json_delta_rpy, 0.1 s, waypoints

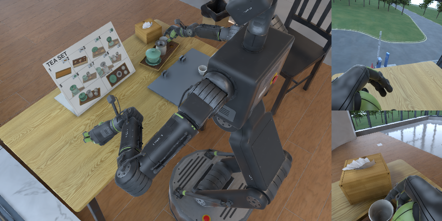R 674 -377 44, 48 49 -73, 73 -69 2, 28, tips 16 17 124, 15 75 125, 6 46 63, -10 43 56, -22 42 51. L 441 403 155, 71 -4 -70, -6 -100 0, 31, tips 15 -24 124, 24 -70 125, 6 -70 125, -10 -40 66, -21 -39 60. Base. Camera -215 751 1158, 38 -49 -78, -78 -62 1

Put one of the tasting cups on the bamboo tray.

{"right": {"position": {"x": -0.6, "y": 0.5, "z": -4.2}, "rotation": {"roll": -0.1, "pitch": 0.3, "yaw": 0.0}, "grip": 0.14, "thumb": {"thumb_x": -0.5, "thumb_y": 0.9, "thumb_z": -0.1}, "index": {"index_x": 0.0, "index_y": -1.1, "index_z": 0.0}, "middle": {"middle_x": 0.0, "middle_y": -1.4, "middle_z": 1.0}, "ring": {"ring_x": -0.3, "ring_y": -0.6, "ring_z": 0.2}, "little": {"little_x": 0.6, "little_y": -0.5, "little_z": 0.4}}, "left": {"position": {"x": 0.7, "y": 0.0, "z": -0.3}, "rotation": {"roll": -0.1, "pitch": -0.2, "yaw": -0.5}, "thumb": {"thumb_x": -0.2, "thumb_y": 0.3, "thumb_z": -0.1}, "index": {"index_x": 0.0, "index_y": 0.1, "index_z": 0.0}, "middle": {"middle_x": 1.5, "middle_y": 0.0, "middle_z": 0.0}, "ring": {"ring_x": 0.0, "ring_y": -0.1, "ring_z": -0.4}, "little": {"little_x": 0.1, "little_y": -0.2, "little_z": 0.1}}, "base": {"forward": -0.3, "left": -0.5, "turn_left": 0.0}}
